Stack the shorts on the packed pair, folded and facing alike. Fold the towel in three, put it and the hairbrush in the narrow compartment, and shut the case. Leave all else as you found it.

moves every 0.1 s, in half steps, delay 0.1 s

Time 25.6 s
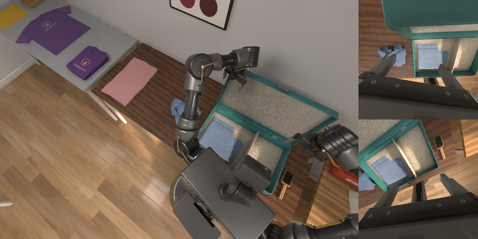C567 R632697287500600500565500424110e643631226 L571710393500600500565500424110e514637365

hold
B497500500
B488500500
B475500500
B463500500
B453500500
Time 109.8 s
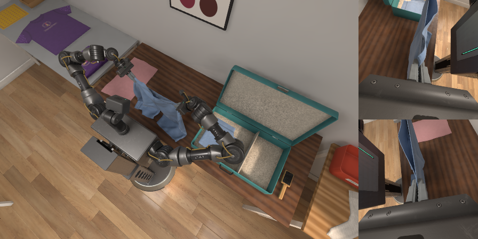C567 R487734371446575537556499583003e557698290 L420733417554575462443500418003e318699438

R537564545492502491500 L533564550507500508500e541498522
R537564545494502490500 L531564551505498509500
R537562545495500491500 L530562550506498510500
R538562547495500491500e498508543 L531562551508498509500
R541562548495502491500e495506545 L534562552508500509500
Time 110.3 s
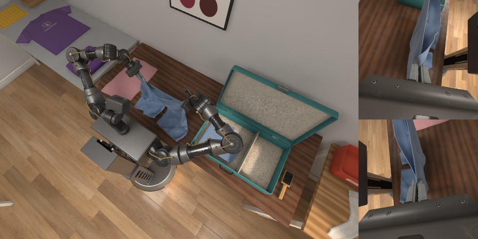C567 R495750383451581533556500583003e557701302 L428748429549580466443500418003e330700444

R541560548495502491500 L532562553507500508500
R539558549494500490500 L532558553507500508500
R539558549494500490500 L533558555508498509500
R539558549494502490500 L533556555507498512500
R542558550494502490500 L533558555507498512500
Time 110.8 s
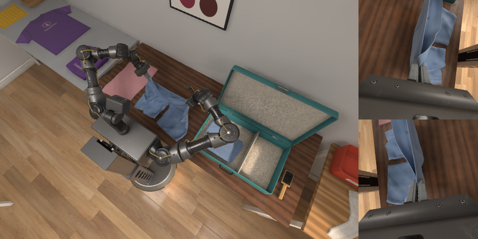C567 R503763394456585530556500583003e556703312 L436761441544585469443500418003e340701448

R543556548493500488500 L533556555509500511500e566500512
R544556550493500488500 L533556557509500511500e566500509
R543554551493502488500 L534554559509498511500e572504508
R544554553493502488500 L534554559509498511500e574510506
R546552552493502488500 L536552560509498511500e575510504
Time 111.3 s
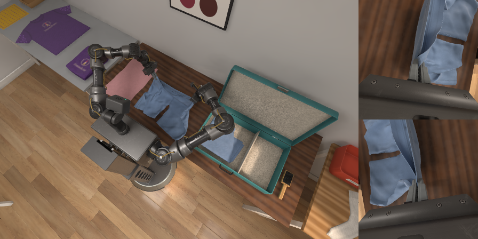C567 R514778408464590525556500583003e551707329 L446776455536590475443500418003e361703452

R547552554493500488500 L536552560509500511500
R546552552493500488500 L535550561509500511500
R544548550493502488500 L533546557509498511500
R541542545493502488500 L530542554509498511500
R534532538494500490500 L523534545508498509500
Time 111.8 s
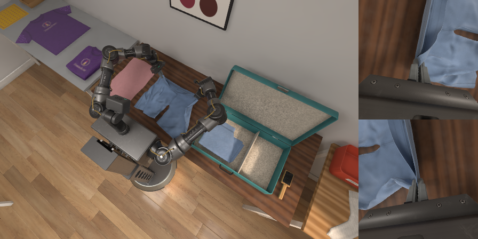C567 R523789421470593520557500582003e545710343 L454787468529593479443500418003e377707452

R527526526 L516524535507500508500
R517514513499502494500 L506514522
hold
hold
hold
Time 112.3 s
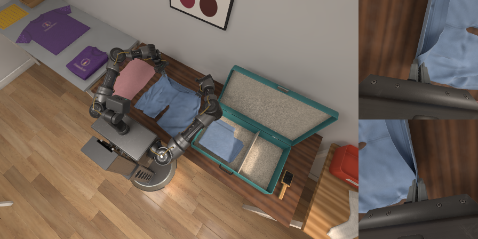C567 R526793426474595519557499582003e539713351 L458791473526595481443500418003e387710450

hold
hold
hold
hold
R507508500495500499500 L498508508500500504500
R510518505491500496500 L502516511501500509500
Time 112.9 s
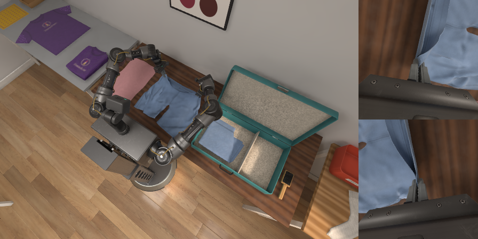C567 R526793426474595519557499582003e539713351 L458791473526595482443500418003e388710450

R512524509490500495500 L504522514502500511500
R512522509491500496500 L505522516502500511500
R511520507491498496500 L504522514501500509500
R510518505492498495500 L503520512502500508500
R507514503
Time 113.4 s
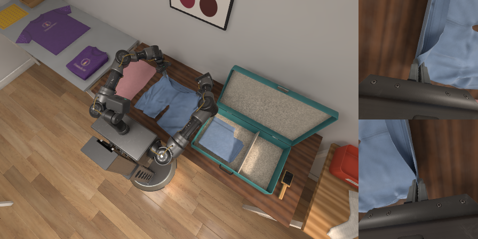C567 R528798428475596512556504583003e533716358 L460796475520596481442496418003e396713448

L497506507
hold
R505498497
hold
B501500500
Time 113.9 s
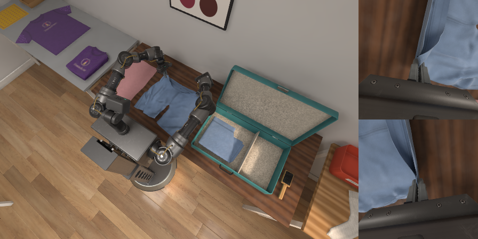C567 R528799429476596511555505583003e530717360 L460797476519596482442496418003e399714448

B509500500
B522500500
B532500500
B531500500
B519500500
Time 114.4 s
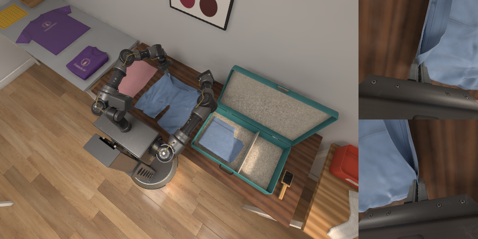C567 R534799437476597511556505583003e537717369 L466797484519596482442496418003e405714457

hold
hold
L484486486503500501500
hold
hold
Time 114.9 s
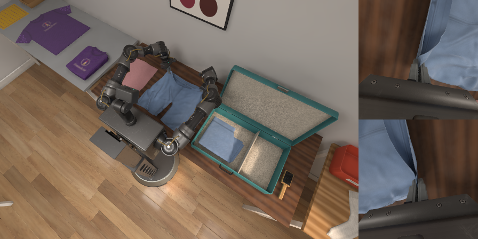C567 R535799440476597510556505583003e539716369 L467797487519596481442495418003e404713458

hold
hold
L498502504
hold
hold
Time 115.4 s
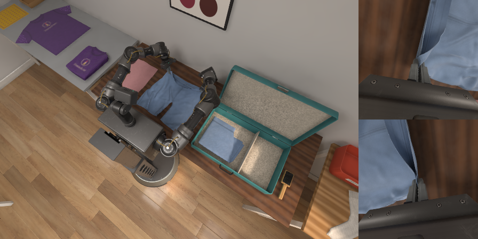C567 R536800440476596510555505583003e537717371 L468798487518596481442495419003e406714458

R501502502500500500500 L501500502500500500500
R502504503
R503506501498500501500 L499508503499500503500
R503510498496500500500 L498514501499502505500
R503526498491498501500 L501528502497502507500
